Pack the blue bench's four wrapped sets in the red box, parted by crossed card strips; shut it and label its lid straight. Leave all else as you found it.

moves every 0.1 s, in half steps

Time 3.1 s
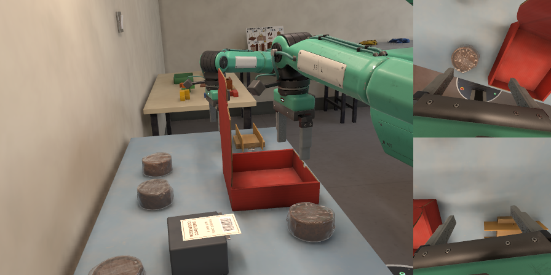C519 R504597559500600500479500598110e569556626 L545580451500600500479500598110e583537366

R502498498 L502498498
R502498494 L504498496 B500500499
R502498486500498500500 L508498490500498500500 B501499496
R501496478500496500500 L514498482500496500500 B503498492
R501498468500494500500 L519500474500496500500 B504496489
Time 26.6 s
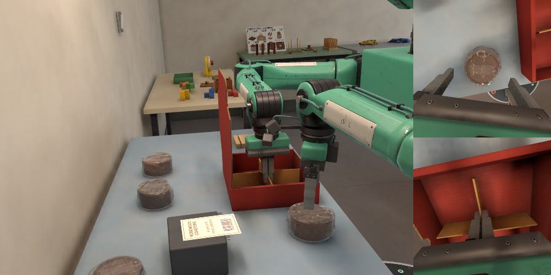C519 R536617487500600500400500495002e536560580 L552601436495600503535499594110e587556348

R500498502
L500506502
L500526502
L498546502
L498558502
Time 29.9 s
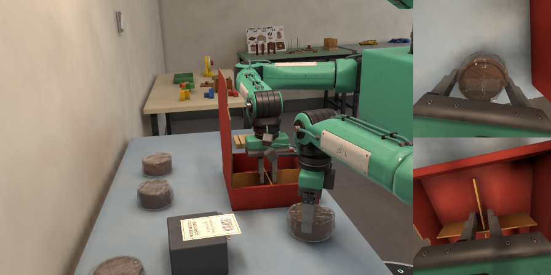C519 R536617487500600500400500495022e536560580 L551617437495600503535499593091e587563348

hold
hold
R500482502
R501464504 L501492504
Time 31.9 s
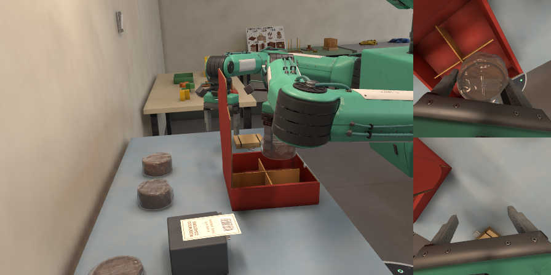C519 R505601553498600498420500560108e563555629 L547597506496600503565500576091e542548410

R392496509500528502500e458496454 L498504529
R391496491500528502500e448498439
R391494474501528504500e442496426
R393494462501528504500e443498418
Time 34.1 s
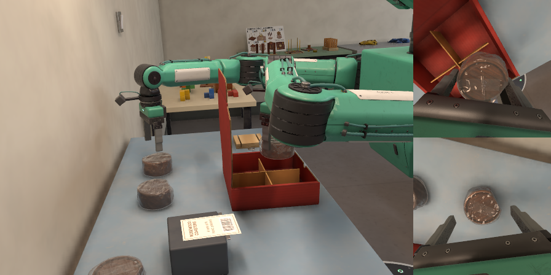C519 R453601532495600498459500591110e536554580 L546597508497600504566500575091e541549413

R502498500 L513506506
L517508507500498502500
L515506506
L511504504500498500500
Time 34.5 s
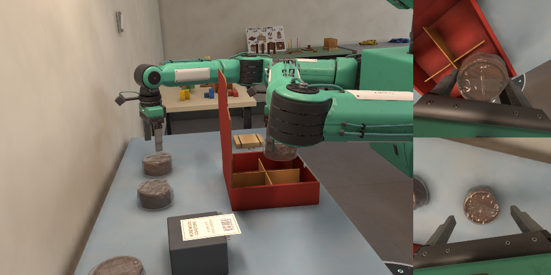C519 R453601532495600498459500591110e536554580 L549600509496600504565500576091e541549415

hold
hold
L502496498
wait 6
L502502500
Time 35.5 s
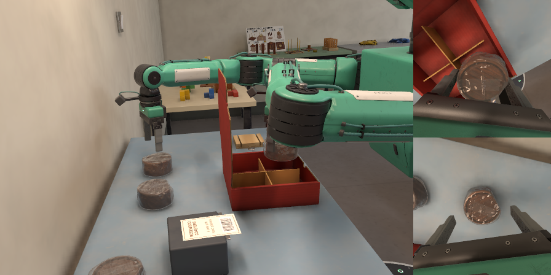C519 R453601532495600498459500591110e536554580 L549600509496600504565500576091e541549415

L502508500
L504510497
L504510497
L502510500
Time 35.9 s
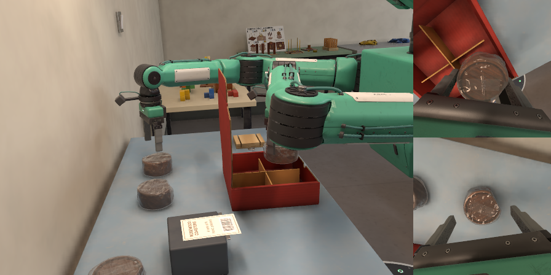C519 R452601532495600498459500591110e536554580 L550602509496600504565500576091e541551415

L502510500e500504498
L502508500e499504496
L502508498e500508498
L502508500e499508496
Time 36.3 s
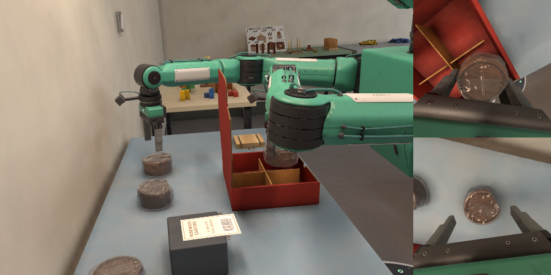C519 R453601532495600498459500591110e536554580 L550604509496600503565500576091e540552415

L502506500e500504500
hold
hold
hold
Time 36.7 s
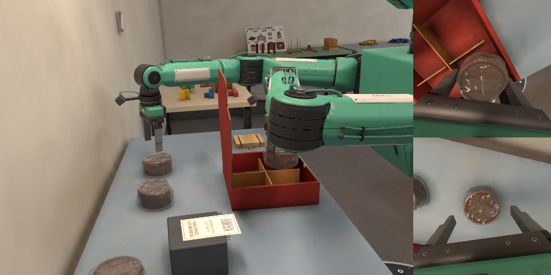C519 R453601532495600498459500591110e536554580 L550606509496600504565500576091e540552415

R506518499 L502506498
R506538499 L502518498
R504556499 L502534500
R504560499 L502540500
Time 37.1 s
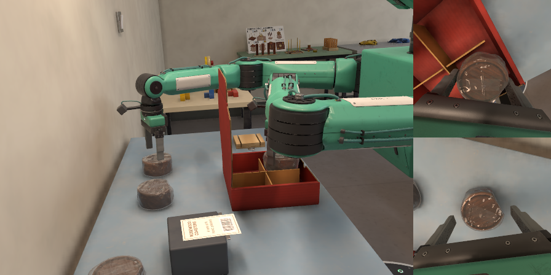C519 R453610532496600498459500591110e536558581 L550611509496600503565500576091e540554415

R504550497 L502536500
R502532500e497514494 L502524500
R502512498 L504510499
hold
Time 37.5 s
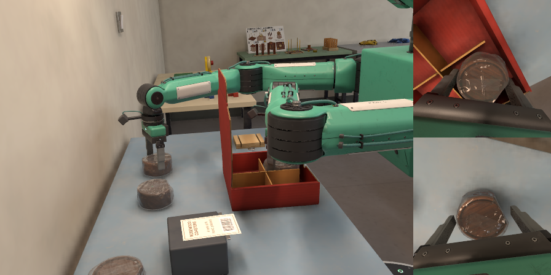C519 R453617532495600498459500591110e536561581 L550616510496600504565500576091e540558415

L502498498
R502498500500500500492 L500498498500500500510
L502498500500500500507
R504498499500500500492 L502498500
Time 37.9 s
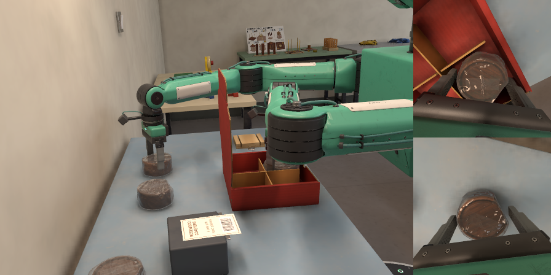C519 R453617532495600498459500591095e536561581 L550616509496600504565500576098e540558415

hold
R502498500500500500492
R502498500
R502498500500500500492
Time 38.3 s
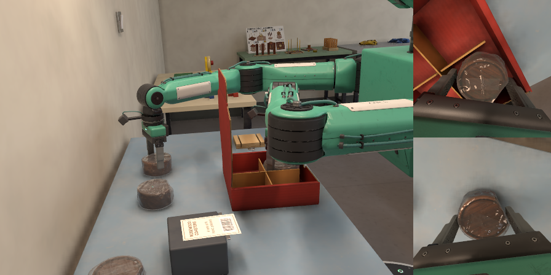C519 R453617532496600498459500591090e536561581 L550616509496600504565500576098e540558415

hold
hold
hold
hold
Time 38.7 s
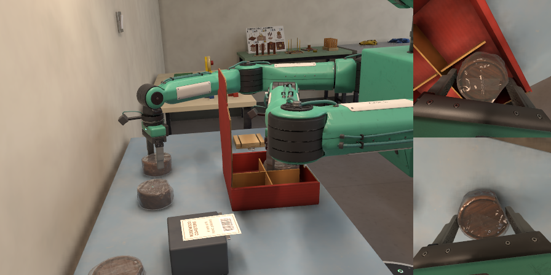C519 R453617532496600498459500591090e536561581 L550616509496600504565500576098e540558415

hold
R522476513 L502482500
R542456526500496500500 L501462496502500500503
R565450542498494502500 L500446484502500502500
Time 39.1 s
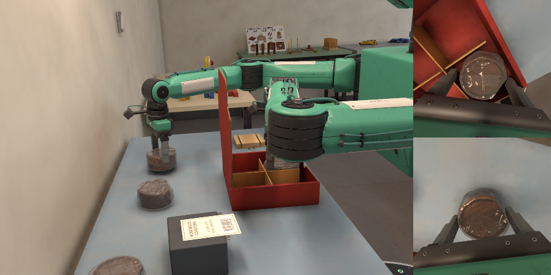C519 R458612536495600498457500590090e538560587 L549611509496600504565499576101e540556414

R583458550500492500500e535484596 L496444462502502502500
R593466554500492500500e542486599 L489454431503506504500
R594474548500490498500e546488590 L483470403505508503500
R596476546500490498500 L477478390507510503500
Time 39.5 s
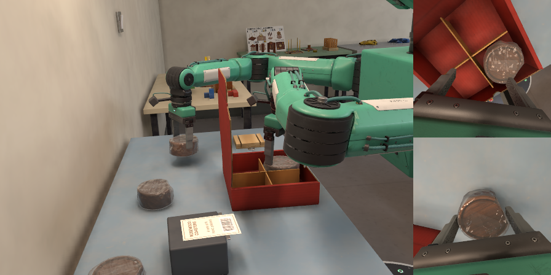C519 R477606547495600498451499587090e547556609 L546603493494600508568498573101e545552399

R599476541500492498500 L475480389505510503504e556506378
R605474534500492500500 L471482389505510505500e565500385
R605474522500492500500 L468484396505508505500
R604472506500490498500 L459488395505508505500
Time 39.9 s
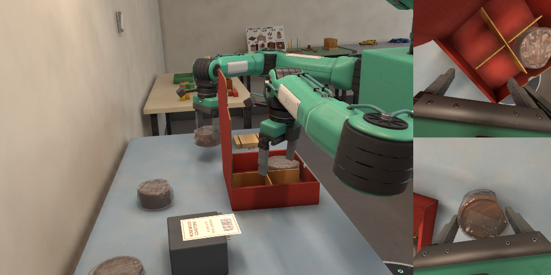C519 R498602553495600497447499585090e559555625 L539599470491599512573498568105e558553374

R601472488500490498500 L454488398505510503500
R598472467500492498500e514484512 L448490399505510503500
R593474447500492500500 L440490402505508505505
R580476431500492500500 L434492411507508505500
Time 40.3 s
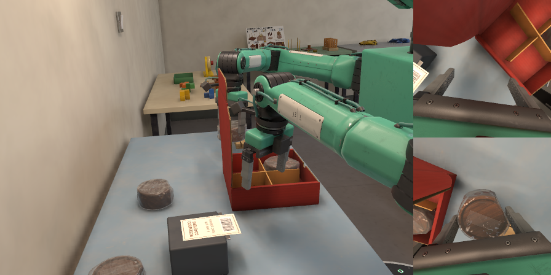C519 R518597545495600497441499581090e563553630 L527597449489598517578497563110e573557359

R570482418500490498500 L425494419507510505500
R559484412500490498500 L413496433505510505500
R556486406500490500500e452482439 L403498448505508505500e493504505
R550490405500492500500e450480429 L397498474505508505500e467502523
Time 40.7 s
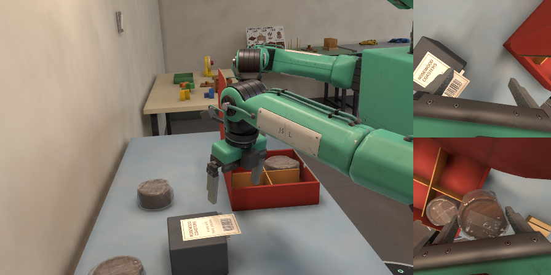C519 R530594526496600497436499577090e555550620 L507597436488597523582497558110e577559355

R548492404500492500500e450484423 L394498496505510505500e451504538
R546494404500492500500e451488417 L395502524505510505500e436506557
R544496404498492500500e454492412 L398504548505508507500e432506571
R543500400498490500500e457492405 L406504569505508507500e425506580
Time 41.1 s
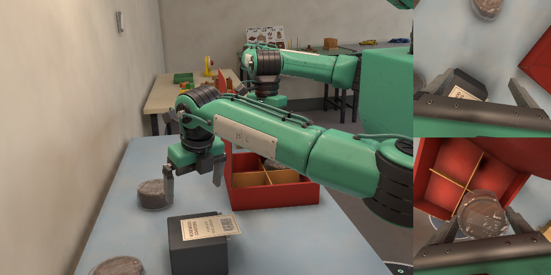C519 R539594505496600497432500573090e545547602 L485597442487595528586497552110e566560365

R542502402498490500500e463490403 L414504582505510507500e428506586
R540508405500492500500 L425506591505510507500e431506592
R540512407500492500500 L430508600505508505500e438510595
R533512424500494500500 L439512605505508505500e442510598
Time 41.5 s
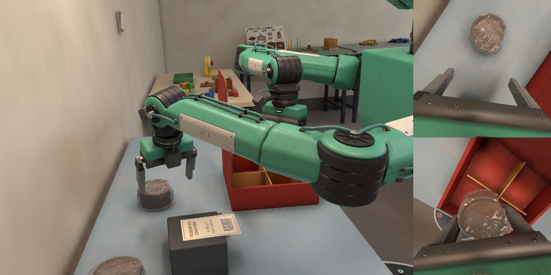C519 R547596485496600497427499568090e538545581 L469599460486594532589498545110e552561383

R523508450498496500500 L447516603505508507500e452510594
R515504477 L461516589505508505500e464510580
L474512569505506503500
L488504538
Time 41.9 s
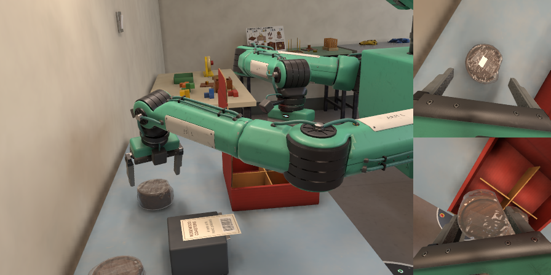C519 R549597480496600496426500568090e536545574 L461603476485592536591499541110e544563399

L499500516
R502498500
L502498502
hold
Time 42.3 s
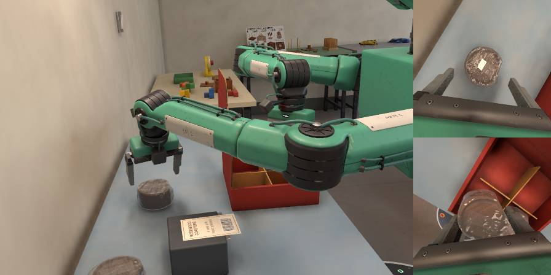C519 R549597480496600496426500568090e536545574 L461603476485592536591499541110e544563400

hold
R501498504 L503498504
hold
L503498504
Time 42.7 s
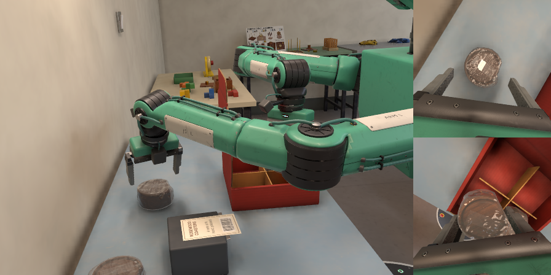C519 R549598480496600496426500568090e536546574 L461603477485592536591499541110e544563401

hold
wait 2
R502500500
R502504498500502500500
R501506496500506500500
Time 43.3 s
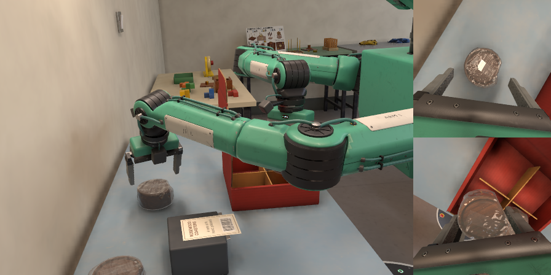C519 R549598480496600496427500568090e536546574 L461603477485592536591499541110e544563401

R501508496500506500500
R502508498
R502508500
R502508502
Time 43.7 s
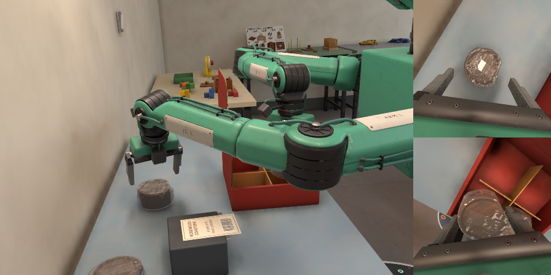C519 R549600479496600497429500570090e536547573 L461603477485592536591499541110e544563401

R502510502
R502510502
R502508500
R502508500
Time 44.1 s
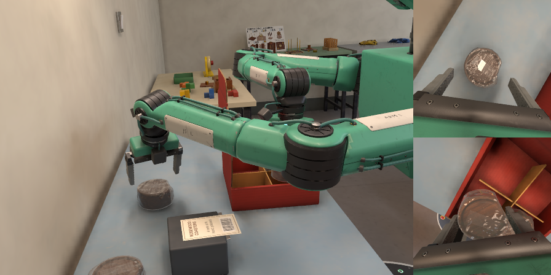C519 R549603479496600497428500570090e536549573 L461603477485592536591499541110e544563401

R502508500
R502510502
R502508502
hold
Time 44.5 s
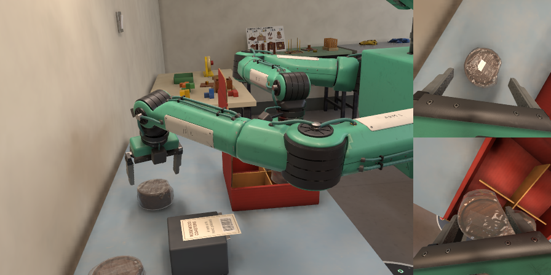C519 R549606479496600497428500570090e536550573 L461603477485592536591499541110e544563401

hold
hold
R502506500 L501506508
R502518502 L499518516
R502532502 L496532525
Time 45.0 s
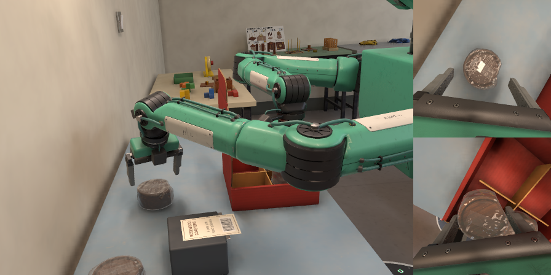C519 R549608479496600497428500570090e535551573 L460605478485592536591499541110e543564402

R500540502 L494538527
R502536502 L494542525
R502524500 L493540521
R502512500 L496532515
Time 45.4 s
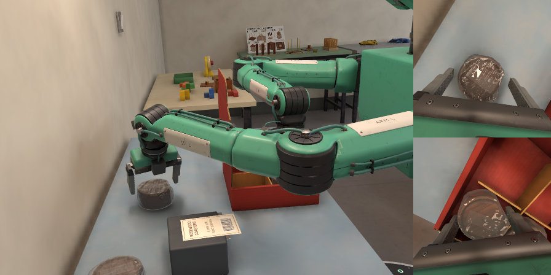C519 R549615479496600496428500570090e535556573 L459614483485592536591499541110e542569407

L497518509
L501506504
hold
hold
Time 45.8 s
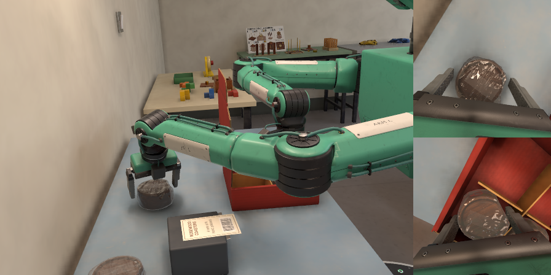C519 R549616479496600497428500570090e535556573 L458617485485592536591499541110e542570409

R502498502500500500510 L502498500500500502492
R502498502500500500507
L502498500500500500492
L502498502500500500492
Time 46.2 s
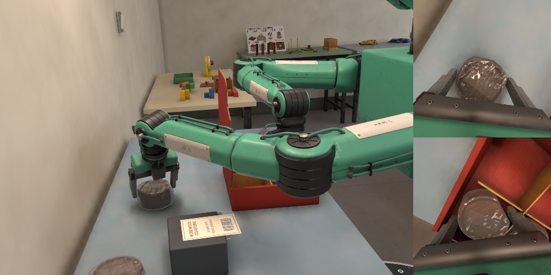C519 R549616480496600497428500570097e535556573 L458617485484592536591499541099e542570408

L502498502500500500492
L502498500500500500492
L502498500500500500492
hold
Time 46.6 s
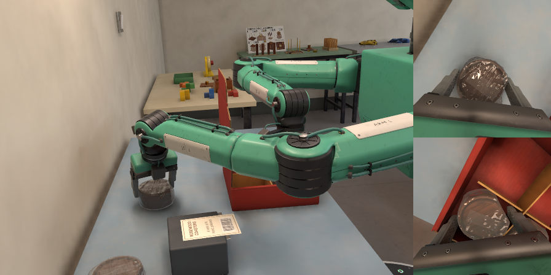C519 R549616480496600497428500570097e535556573 L458617485484592536591499541089e542570408

R502498500
L502498502500500500492
hold
hold
hold
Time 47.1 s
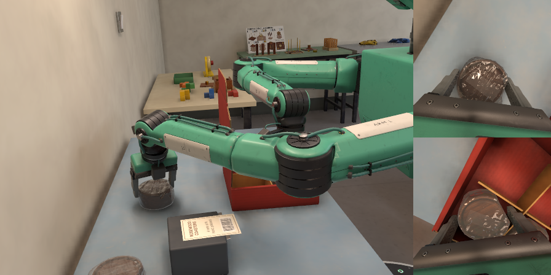C519 R549616479496600497428500570097e535556573 L458617485484592536591499541089e542570408

R502484500 L511468482498498500500
R502466502 L520440462500496500500e512468458
R501448506500504498500 L531424439500494500500
R500444512497510494494 L543432427500492500500
